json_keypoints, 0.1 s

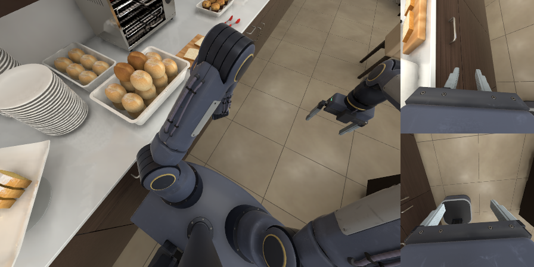R 519 -215 281, 0 0 -100, 0 -100 0, 110. L 499 264 108, 55 46 -70, -15 -77 -62, 39. Camera 27 33 771, 39 24 -89, 53 -85 0
{"right": {"points": [518.8, -214.8, 400.9, 518.7, -149.7, 281.0, 518.7, -279.7, 280.8]}, "left": {"points": [432.9, 208.9, 191.2, 494.5, 241.5, 89.3, 503.1, 286.7, 125.8]}}

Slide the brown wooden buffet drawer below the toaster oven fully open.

{"right": {"points": [514.1, -245.6, 408.1, 514.0, -180.7, 288.1, 514.0, -310.7, 288.1]}, "left": {"points": [453.1, 210.3, 165.3, 528.6, 250.0, 75.9, 535.5, 289.7, 118.6]}}
